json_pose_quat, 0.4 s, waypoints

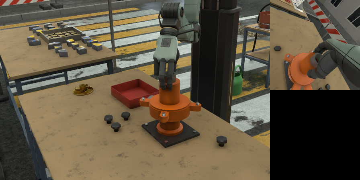R 629 229 997, 1 0 -100, 92 39 0, 70, tips 20 12 149, 31 101 150, 8 101 149, -13 48 77. Base. Camera 1483 853 1440, -66 -62 -41, -67 74 -5
{"arm": {"position": [0.629, 0.229, 0.997], "rotation": [0.003, 0.554, 0.832, 0.001], "gripper": 0.070, "thumb": [0.020, 0.012, 0.149], "index": [0.031, 0.101, 0.150], "middle": [0.008, 0.101, 0.149], "ring": [-0.013, 0.048, 0.077]}, "base": [0.000, 0.000, 0.000]}

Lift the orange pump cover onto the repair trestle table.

{"arm": {"position": [0.629, 0.229, 1.033], "gripper": 0.054, "thumb": [0.023, 0.052, 0.141], "index": [0.029, 0.080, 0.147], "middle": [0.008, 0.080, 0.145], "ring": [-0.013, 0.049, 0.072]}}
